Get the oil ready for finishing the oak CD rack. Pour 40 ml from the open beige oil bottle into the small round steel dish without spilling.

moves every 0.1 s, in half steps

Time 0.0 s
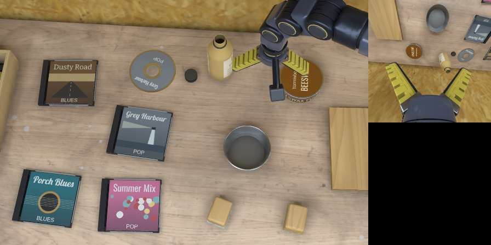C570 R527752371500600500401500510088e565686347

hold
R497506504504496503500
R494514507511488504500
R492524511517482508500
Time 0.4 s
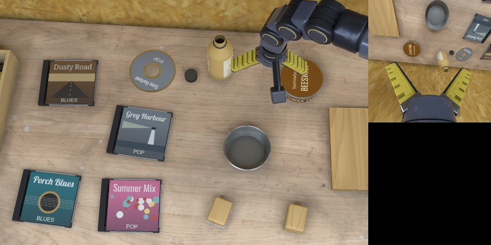C570 R526753371498600504400498507088e565686346

R491532512521476508500
R490534516522474511500
R488536518524474511500
R486538518524474511500
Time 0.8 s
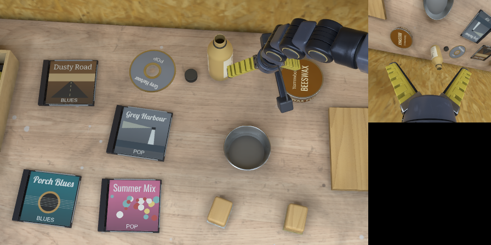C570 R523762375488597521402491485088e565688342

R486540520524474511500
R486540520524474511500
R486540520522474511500
R486540520522474511500
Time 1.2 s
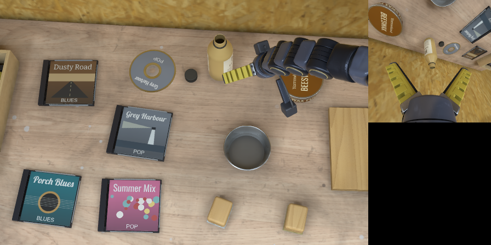C570 R520771379475591533408487464088e564693341

R486540520524474511500
R488540518524474511500
R486536518524474513500
R488536518524474511500
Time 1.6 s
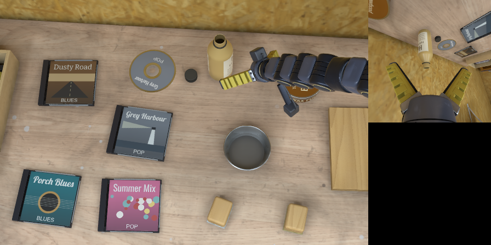C570 R518778383462583541416487447088e562700341

R488534518524474511500
R487530516522474511500
R489528514522474511500
R489524512522476511500
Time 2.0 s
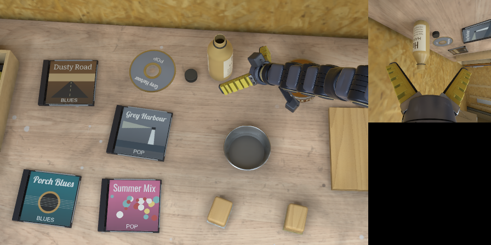C570 R515786387445570546431493428088e560709341

R490518510520478510500
R493512507517482508500
R495508505513484507500
R495506503511488506500
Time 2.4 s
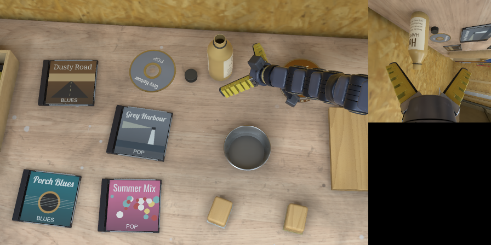C570 R513788388435561545442498419088e559716341

R497506504509492504500
R498504502506494501500
hold
hold
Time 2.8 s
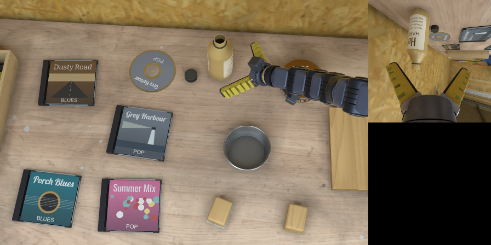C570 R513789388433559545444500417088e559719341

R506510520
R508522538
R498532549
R482538549
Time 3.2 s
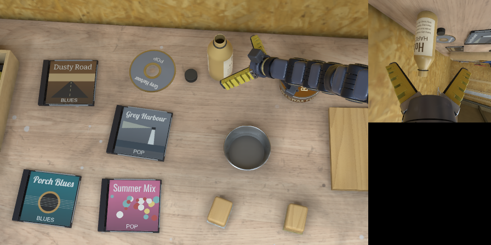C570 R512794396433559545444500417088e560723348

R473542543
R466538536
R468534526
R471526523
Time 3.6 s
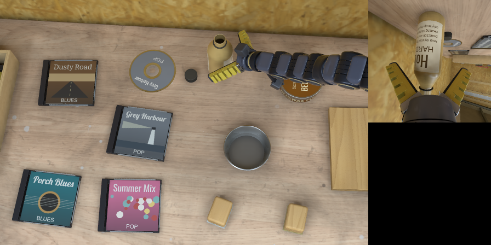C570 R505801403433559545444500417088e560732359

R478522516
R483514513
R491510506
R496504501
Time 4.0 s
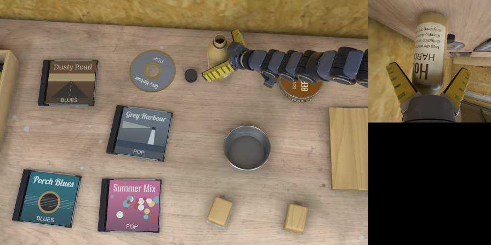C570 R502805406433559545444500417088e559737363

hold
hold
R500500500500500500460
R500500500500500500460
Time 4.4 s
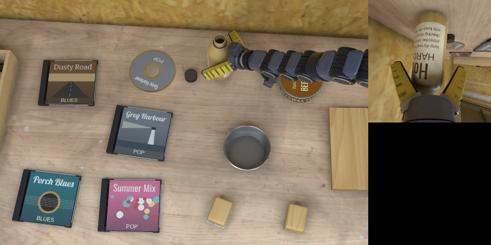C570 R502804406433559545444500417082e559737363

R500500500500500500465
hold
hold
hold
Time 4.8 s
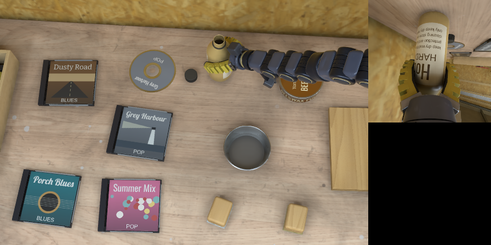C570 R502805406433559545444500417055e559737363

R500480500
R500462500
R500450500
R500448500
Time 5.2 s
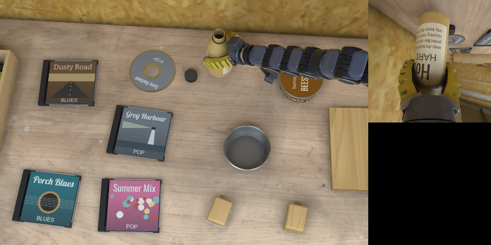C570 R502797406433559545444500417055e560732361

R500448500
R500458500
R500478500
hold
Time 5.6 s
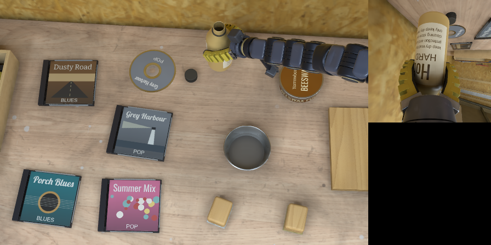C570 R502790406433559545444500417055e560725359

hold
R500498500
hold
hold
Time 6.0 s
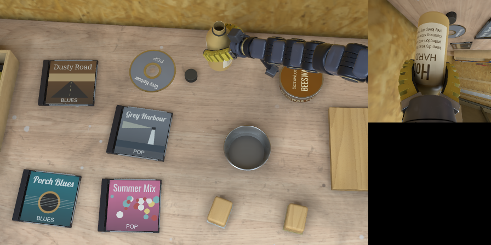C570 R502790406433559545444500417055e560725359

Re509508496
hold
Re513512499
hold
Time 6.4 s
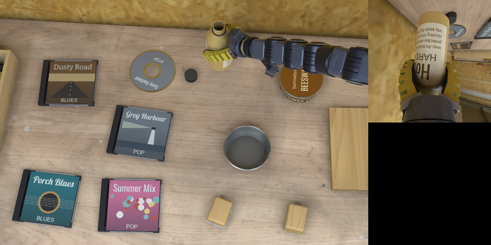C570 R502789406433559545444500417055e562727359

R500498500e514512501
Re516512501
R500500500
R498500498e510508502
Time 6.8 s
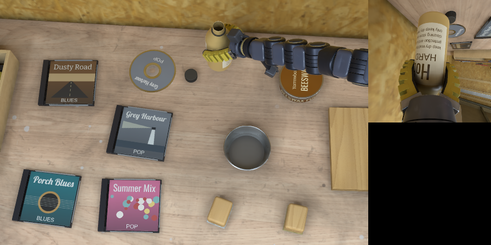C570 R502789406433559545444500417055e565729359

R497502485495502505500e502504488
R493500466489504512500e490500469
R488500449486508518500e478494448
R488502438481512521500e470494437
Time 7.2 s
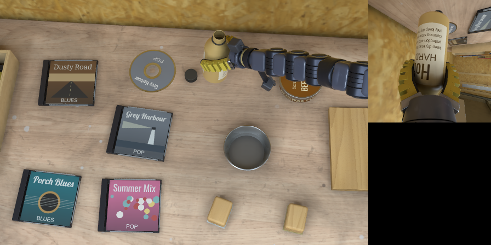C570 R500790397429556543442488420055e564729353

R488502432479514522500e465492432
R488502430479514522500e470496428
R491506427477516522500e479506426
R494508429475516521500
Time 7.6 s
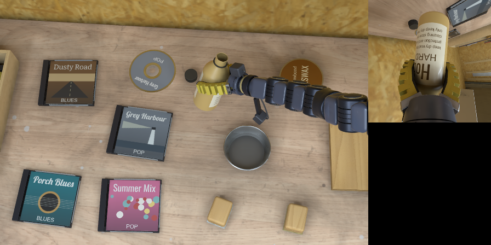C570 R499791382425551542437465431055e558729338

R492506429475514521500
R496510432476516519500
R494510431474514519500
R497512434474514517500
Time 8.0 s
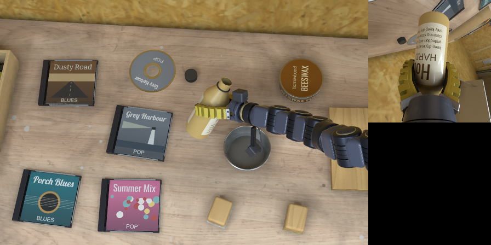C570 R498793368423548541437444447055e555731323

R497512436472514517500
R498512438472512517500
R500514443472510517500
R500514443472510519500
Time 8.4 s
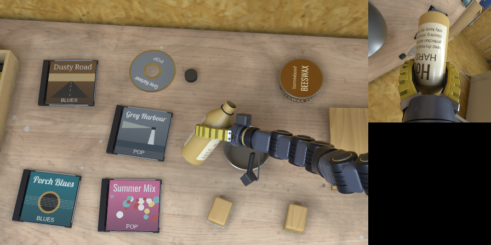C570 R497796355420547538441427466055e554732313

R501516445472510519500
R502516449472508519500
R501516453472506519500
R503516456474506519500e502522470
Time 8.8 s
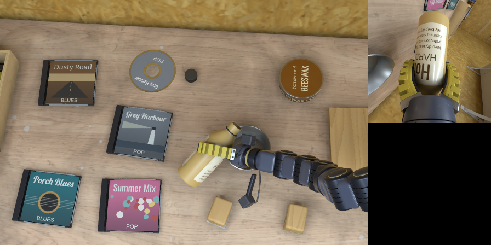C570 R498799344416543533451414486055e552735306

R505518464476504516500e509530467
R504514470481502514500e512530472
R503512478485502513500e508526479
R504510482488502510500e507520485
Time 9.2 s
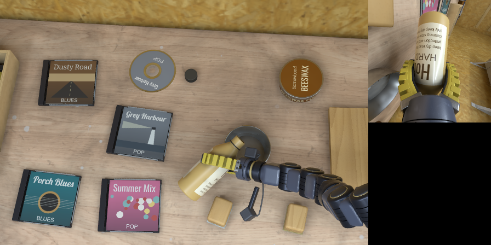C570 R499802338413539530459409498055e554741300

R502506490493500507500e506512491
hold
hold
R500502500495500503500
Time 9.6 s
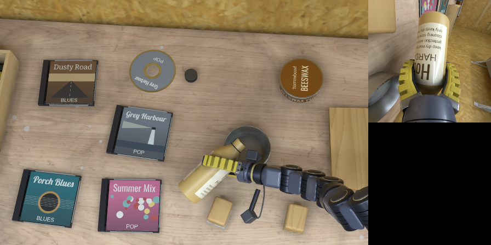C570 R499803337412537529461408501055e555743299

R498506500493500507500e489504512
R498508500492500511500e486508518
R500512498489500512500e486514518
R500512500489502512500
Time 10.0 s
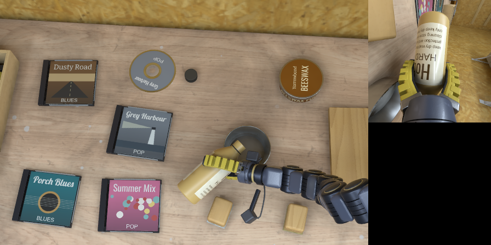C570 R499805337409533526468405508055e553745303

R500510500489500512500
R498506500491500512500
R500506500492500511500
R500502500492500509500
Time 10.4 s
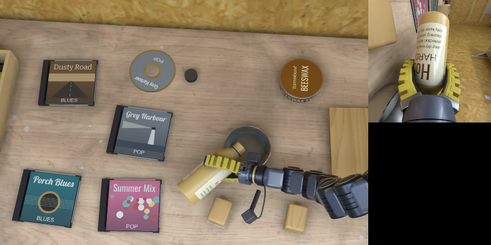C570 R499807337407527525476404514055e552748305

R502498500494500507500
R502496500497500505500
R500496500497500504500
hold
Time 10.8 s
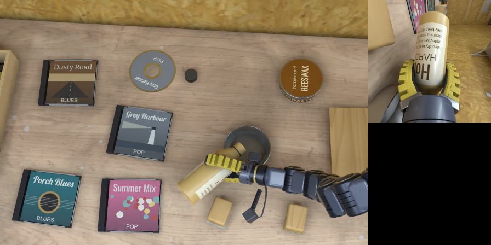C570 R499806337406524524479404517055e552749306

hold
hold
hold
hold
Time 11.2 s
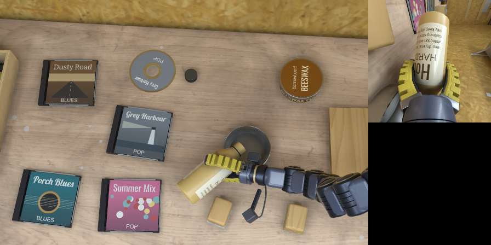C570 R499806337406524524480404517055e552749306

hold
hold
hold
hold
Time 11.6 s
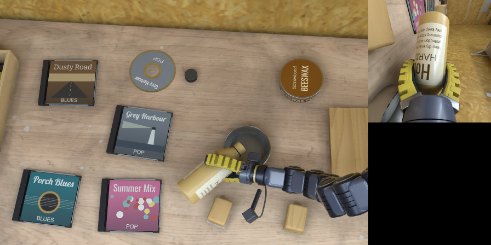C570 R499806337406524524480404517055e552749306

R500498500497500504500
R500496500
R500496500497500505500
R500494500497500505500
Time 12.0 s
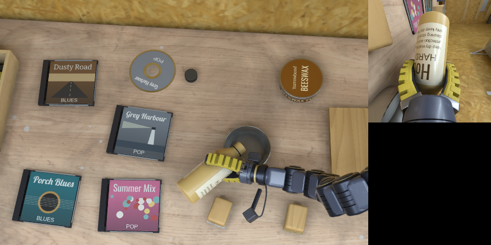C570 R499805337405522524482403519055e551750306

R502496500495500505500
R500496500
R500498500498500502500
hold
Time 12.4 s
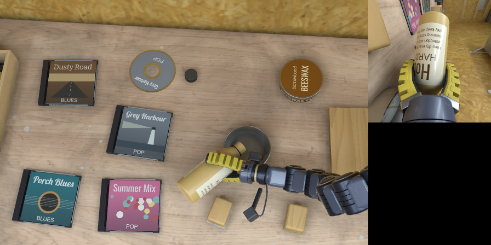C570 R499805337405521523484404521055e551750307

hold
hold
hold
hold
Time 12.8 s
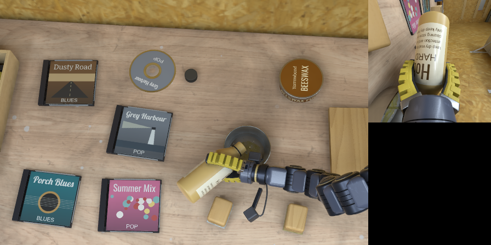C570 R499805337405521523484404521055e551750307

hold
hold
hold
hold
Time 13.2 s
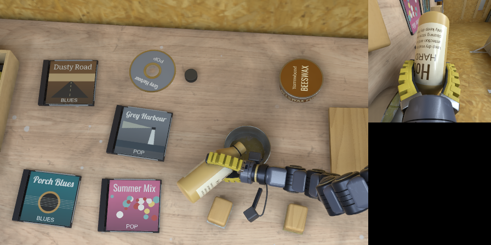C570 R499805337405521523484404521055e551750307

hold
hold
hold
hold
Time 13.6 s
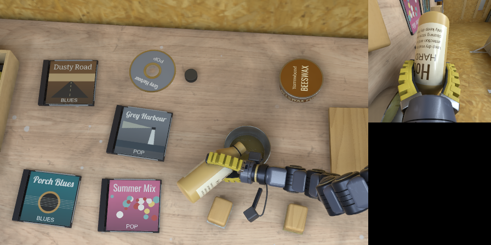C570 R499805337405521523484404521055e551750307

hold
hold
hold
hold
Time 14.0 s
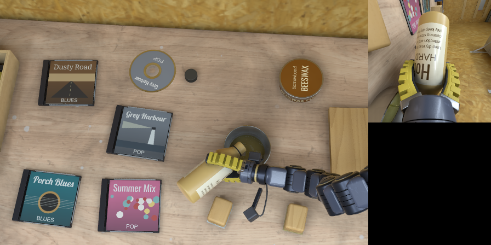C570 R499805337405521523484404521055e551750307

hold
R500500500502500500500
R500500500502500498500
hold
